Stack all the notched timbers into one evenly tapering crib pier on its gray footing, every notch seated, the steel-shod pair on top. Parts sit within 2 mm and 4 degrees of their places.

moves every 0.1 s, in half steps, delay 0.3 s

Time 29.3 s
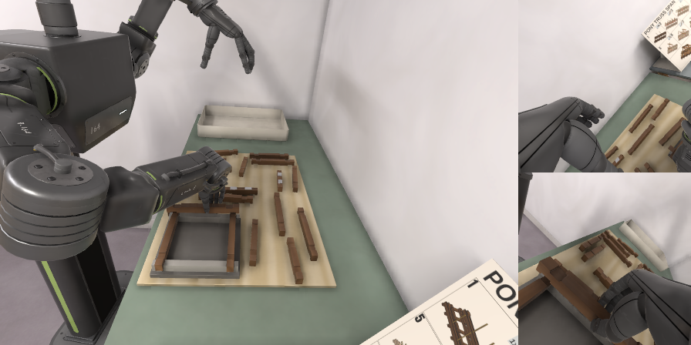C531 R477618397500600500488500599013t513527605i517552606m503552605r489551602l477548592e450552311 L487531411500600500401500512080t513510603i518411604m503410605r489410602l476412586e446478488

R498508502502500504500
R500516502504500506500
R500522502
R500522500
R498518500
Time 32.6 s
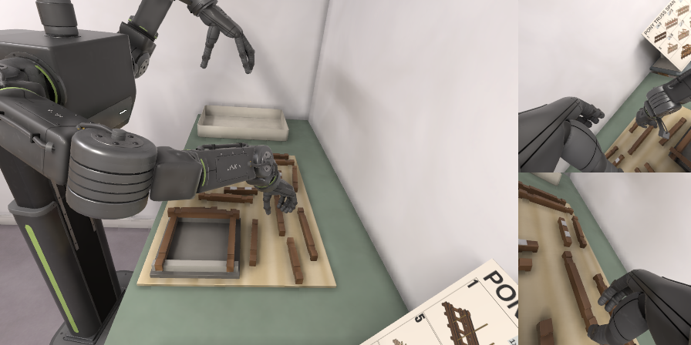C531 R527616395499600501586501551027t512519605i518559606m503559605r490560602l477561592e463549329 L487531411500600501401500512080t513510603i518411604m503410605r489410602l476412586e446478488

R558544499496544498500
R532534500
R514518499498514498500
hold
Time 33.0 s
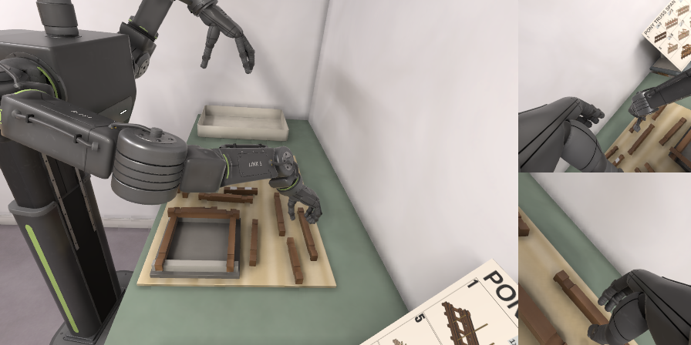C531 R543622395499600501599501516027t512519605i518559606m503559605r490560602l477561592e468555342 L487531411500600500401500512080t513510603i518411604m503410605r489410602l476412586e446477488

hold
R498500500
hold
R498510500t500507500i500494500m500495500r500495500l500496500
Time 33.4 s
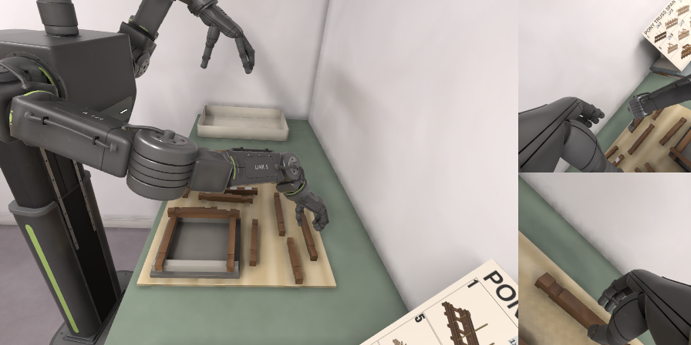C531 R546625395500600500600500507027t512519605i518559606m503559605r490560602l477561592e469557345 L487531411500600500401500512080t513510603i518411604m503410605r489410602l476412586e446477488

R498526500
R498538500500498498500t500507500i500494500m500495500r500495500l500496500
R498536502t500506500i500493500m500495500r500495500l500495500
R498526502t500506500i500494500m500495500r500495500l500495500
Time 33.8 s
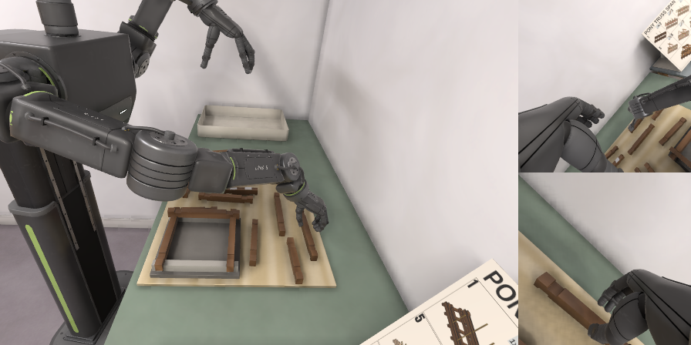C531 R546626395500600500600500507019t512524605i518555606m503555605r490556602l477558592e469558346 L487531411500600500401500512080t513510603i518411604m503410605r489410602l476412586e446477488

Rt500501499i500499499m500495500r500495500l500494500
Rt501505498i500496498m500500499r500493500l500493500
Rr500499500
R494490498500498500500r500499500
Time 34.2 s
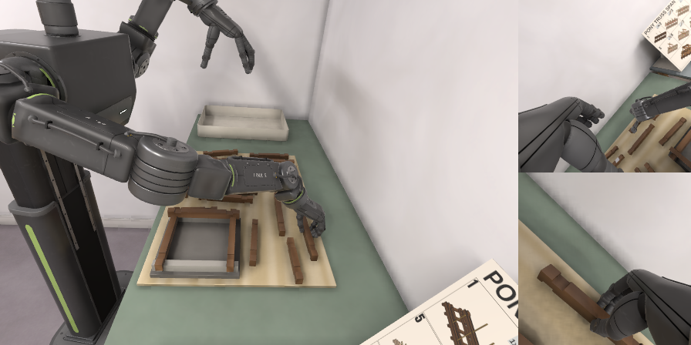C531 R546631395501600500600499508013t512526606i518551606m503551606r490551602l477553592e468561347 L487531411500600500401500512080t513510603i518411604m503410605r489410602l476412586e446477488

R486470493500494500500r500498499
R469446484500480500500
R442428471500462500500e479446407
R414424459500444500500e463438382
